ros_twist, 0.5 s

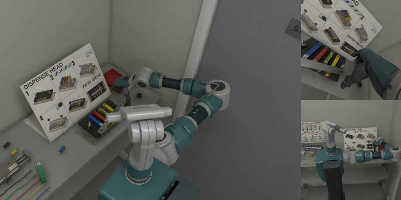R 447 -459 138, 6 0 -100, 100 -8 6, 69, tips 15 -11 123, 16 104 124, 6 43 75, -10 40 66, -21 39 59. Base. Camera -190 478 1331, 31 -61 -73, -82 -56 12

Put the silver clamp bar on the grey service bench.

twist: {linear: {x: -0.020, y: 0.099, z: -0.031}, angular: {x: -0.17, y: 0.02, z: 0.23}}
gripper: {position: 0.043}
thumb: {thumb_x: 0.000, thumb_y: 0.041, thumb_z: 0.003}
index: {index_x: 0.000, index_y: -0.038, index_z: 0.003}
middle: {middle_x: 0.000, middle_y: 0.000, middle_z: 0.000}
ring: {ring_x: 0.000, ring_y: 0.000, ring_z: 0.000}
little: {little_x: 0.000, little_y: 0.000, little_z: 0.000}
cmd_vel: {linear: {x: 0.000, y: 0.000}, angular: {z: 0.000}}
